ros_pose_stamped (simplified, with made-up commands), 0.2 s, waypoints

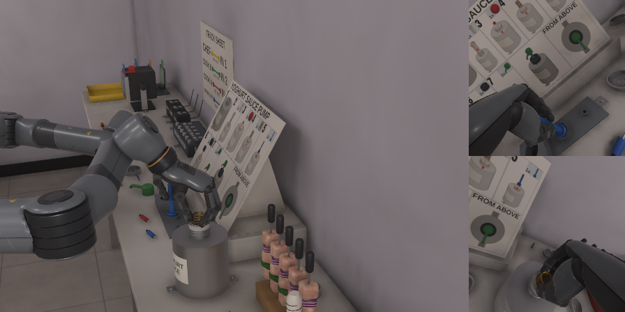R 605 -36 991, 3 3 -100, 96 -29 2, 18, tips 17 28 123, 25 63 125, 6 63 124, -13 56 121. L 586 298 895, 1 0 -100, -100 0 -1, 4, tips 17 -35 124, 24 -55 125, 6 -57 125, -13 -51 121. Camera 417 -1247 1600, 20 91 -36, 97 -23 -3
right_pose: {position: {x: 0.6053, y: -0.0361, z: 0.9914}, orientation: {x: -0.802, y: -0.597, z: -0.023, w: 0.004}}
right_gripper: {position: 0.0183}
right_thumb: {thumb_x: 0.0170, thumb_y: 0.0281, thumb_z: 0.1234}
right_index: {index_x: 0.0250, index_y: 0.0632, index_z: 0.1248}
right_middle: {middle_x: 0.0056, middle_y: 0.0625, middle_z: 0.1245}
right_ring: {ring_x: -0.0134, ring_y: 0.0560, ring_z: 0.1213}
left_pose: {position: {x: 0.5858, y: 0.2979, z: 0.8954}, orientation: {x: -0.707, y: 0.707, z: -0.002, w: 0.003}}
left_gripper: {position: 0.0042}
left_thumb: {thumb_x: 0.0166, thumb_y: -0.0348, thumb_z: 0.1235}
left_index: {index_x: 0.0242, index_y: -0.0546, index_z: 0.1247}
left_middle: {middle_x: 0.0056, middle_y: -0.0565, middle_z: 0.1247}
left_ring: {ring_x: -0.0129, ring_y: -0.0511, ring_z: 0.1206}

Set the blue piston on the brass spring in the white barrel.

right_pose: {position: {x: 0.6055, y: -0.0362, z: 0.9911}, orientation: {x: -0.802, y: -0.597, z: -0.023, w: 0.004}}
right_gripper: {position: 0.0043}
right_thumb: {thumb_x: 0.0190, thumb_y: 0.0381, thumb_z: 0.1214}
right_index: {index_x: 0.0240, index_y: 0.0562, index_z: 0.1228}
right_middle: {middle_x: 0.0056, middle_y: 0.0576, middle_z: 0.1226}
right_ring: {ring_x: -0.0135, ring_y: 0.0560, ring_z: 0.1213}
left_pose: {position: {x: 0.5860, y: 0.2980, z: 0.8972}, orientation: {x: -0.707, y: 0.707, z: -0.002, w: 0.004}}
left_gripper: {position: 0.0000}
left_thumb: {thumb_x: 0.0183, thumb_y: -0.0466, thumb_z: 0.1202}
left_index: {index_x: 0.0231, index_y: -0.0483, index_z: 0.1227}
left_middle: {middle_x: 0.0056, middle_y: -0.0522, middle_z: 0.1229}
left_ring: {ring_x: -0.0124, ring_y: -0.0504, ring_z: 0.1205}
